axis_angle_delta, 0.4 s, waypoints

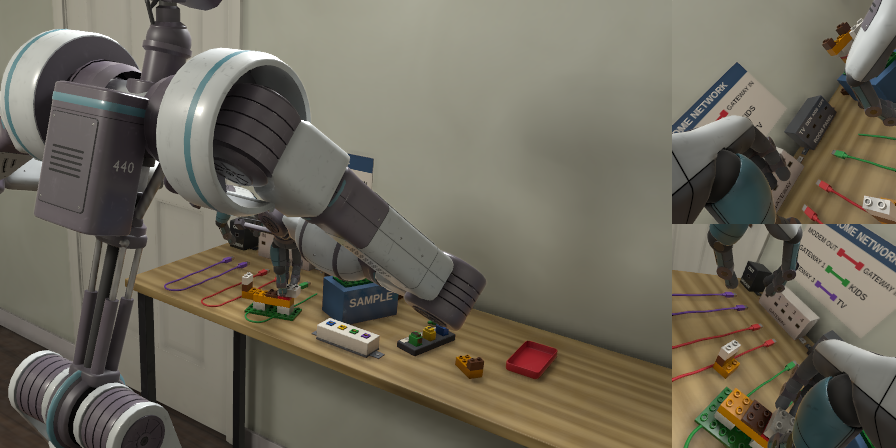R 546 120 859, 2 0 -100, 91 41 2, 26, tips 21 33 153, 30 81 154, 6 79 154. L 614 317 926, 33 6 -94, -83 49 -27, 46, tips 21 -25 153, 30 -91 154, 6 -91 154. Base. Camera -745 -894 1547, 79 53 -31, 57 -82 5

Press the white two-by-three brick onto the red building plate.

right position: -0.1 -0.2 -1.4; rotation: 1.00 0.03 0.02 2.2; gripper: 1.1; thumb: 0.3 2.1 -0.6; index: -0.1 -1.3 -0.4; middle: 0.0 -0.8 -0.3
left position: 0.0 0.0 0.0; gripper: 4.6; thumb: 0.0 0.0 0.0; index: 0.0 0.0 0.0; middle: 0.0 0.0 0.0
base: 0.0 0.0 0.0
